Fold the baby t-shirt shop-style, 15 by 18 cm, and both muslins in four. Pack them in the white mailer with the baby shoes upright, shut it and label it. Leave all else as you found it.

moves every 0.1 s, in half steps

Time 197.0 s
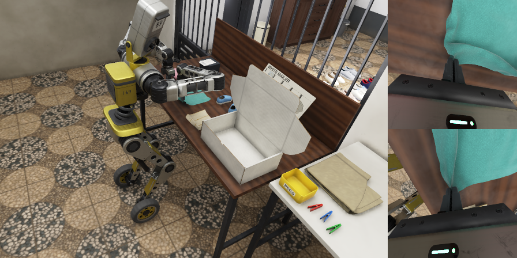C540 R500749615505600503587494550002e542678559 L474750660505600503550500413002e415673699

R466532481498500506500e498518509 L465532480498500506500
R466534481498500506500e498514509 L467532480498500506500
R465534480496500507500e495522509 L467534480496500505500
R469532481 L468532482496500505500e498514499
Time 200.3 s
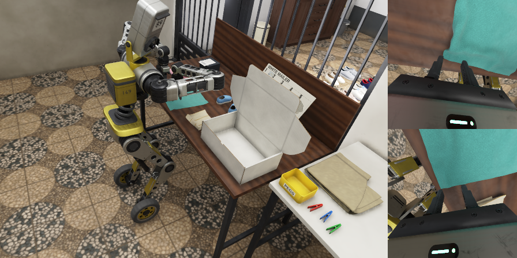C540 R492744610500600500594500535043e542677559 L467744660500600500543500410043e408674699

R544458525500532500500 L541458520500516500500
R546458524500532500504 L541458520500516500503
R546458524500534500500 L541458520500516500500
R543458524500532500503 L541458520500516500504
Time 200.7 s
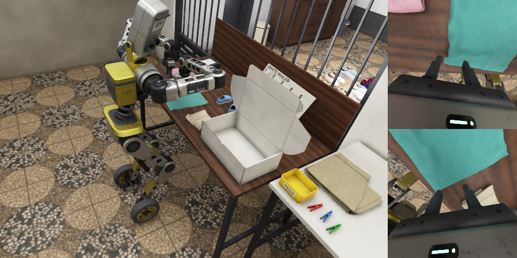C540 R502735615500600500599500511050e543673556 L476735665500600500531500405049e413669699

R546458524500532500500e497474497 L541458520500516500500
R546458524500532500504e497474497 L541458520500516500503
R546460524501532498500e496476499 L541460520500516500500
R544460525501532498503 L543460521500516500504
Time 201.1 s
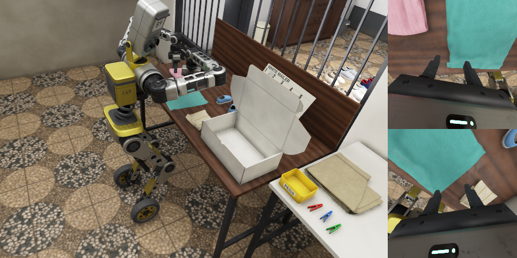C540 R512726620500600500599500486057e542668555 L485726669500600500519500402056e419665698

R544458525500532500500 L540458521500516500500
R541460523500530500500 L537460519501516498500
R525476514500520500500 L524476512501510498500
hold
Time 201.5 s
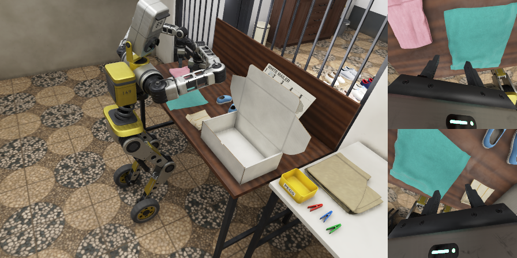C540 R519718625500600500594500467060e541665556 L492718673500600500509500400060e424662697

hold
hold
hold
R505516515500512500496 L496516486500496500496
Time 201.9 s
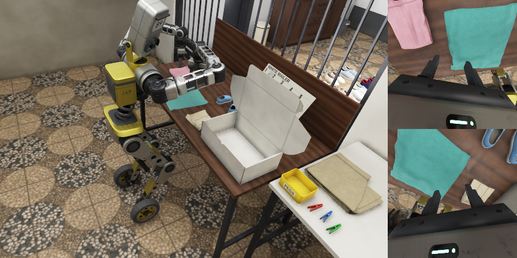C540 R520718625500600500594500466060e541665556 L492718673500600500509500400060e424662697

R509530532500524500493 L492530472500490500492
R510536540500528500500 L492536469500488500500
R510534540500528500496 L492534469500488500496
R511534539500528500500 L491534468500488500500e508500499
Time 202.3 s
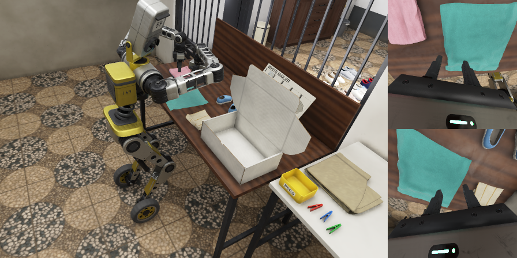C540 R522725633500600500585500448049e539668563 L491725667500600500517500401048e425664697

R511534539501528498496 L491534468500490500497
R511532539501528498500 L492532469500490500500
R510534538500528500500 L491534468499488502500
R508536533500526500500 L482536463499490502500
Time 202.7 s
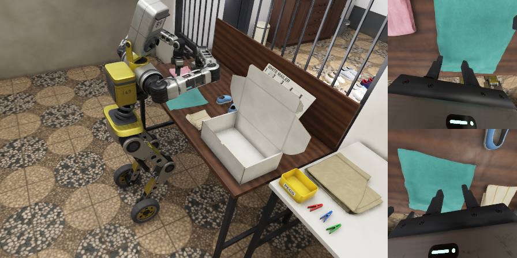C540 R524731640500600500574500433045e535673570 L489731661500600500524500403045e428665697

R505538528500522500496 L476538458500492500496
R503538527501518498500 L473538455500492500500
R502538528501518498500 L470538455500492500500
R502538528500520500500e479518527 L470538455500492500500
